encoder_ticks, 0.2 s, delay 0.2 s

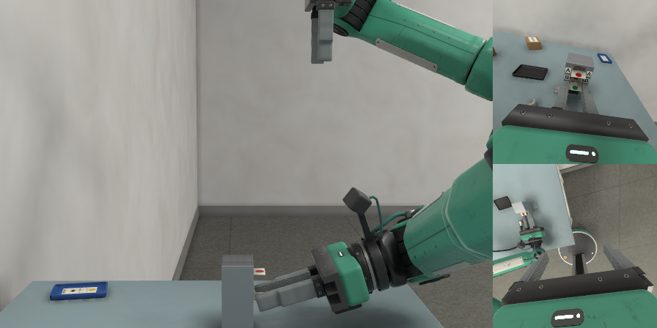R joints 116 24 -83 98 -64 103 -101, 498 -46 360, 0 0 -100, 0 -100 0, 110. L joints 83 43 -120 127 -9 -87 -67, 584 181 46, 95 4 -30, 5 -100 0, 24. Torso joints 602. Camera 589 898 315, 3 -99 -14, -100 -3 0
3364,2320,1107,3162,1322,3225,895,110,2991,2533,687,3493,1941,1060,1291,24,602

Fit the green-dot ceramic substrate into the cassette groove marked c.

3364,2320,1107,3161,1322,3225,894,110,2990,2533,686,3491,1934,1060,1293,39,602
